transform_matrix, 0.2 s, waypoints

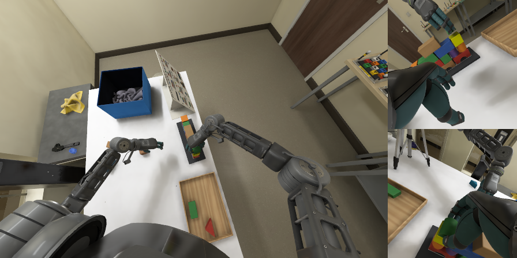R 371 51 176, -16 -12 -98, -58 81 -1, 38, tips 15 19 124, 24 72 126, 7 72 126, -10 43 55. L 307 297 114, 0 -2 -100, -60 80 -1, 62, tips 15 -8 125, 24 -85 126, 7 -85 126, -10 -40 66. Base. Head 17 69. Camera 213 17 903, 35 11 -93, 30 -95 0
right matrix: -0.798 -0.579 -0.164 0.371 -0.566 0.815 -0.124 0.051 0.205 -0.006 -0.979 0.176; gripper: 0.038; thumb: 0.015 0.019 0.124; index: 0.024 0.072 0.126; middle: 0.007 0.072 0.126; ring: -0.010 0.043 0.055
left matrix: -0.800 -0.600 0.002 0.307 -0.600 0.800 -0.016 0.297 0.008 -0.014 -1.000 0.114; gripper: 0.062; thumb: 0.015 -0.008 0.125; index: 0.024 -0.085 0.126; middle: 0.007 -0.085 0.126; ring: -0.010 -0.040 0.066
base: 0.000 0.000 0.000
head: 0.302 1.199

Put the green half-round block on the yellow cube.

right matrix: -0.799 -0.579 -0.162 0.371 -0.566 0.815 -0.124 0.051 0.204 -0.007 -0.979 0.175; gripper: 0.022; thumb: 0.016 0.037 0.120; index: 0.023 0.065 0.124; middle: 0.006 0.061 0.123; ring: -0.010 0.042 0.056
left gripper: 0.061
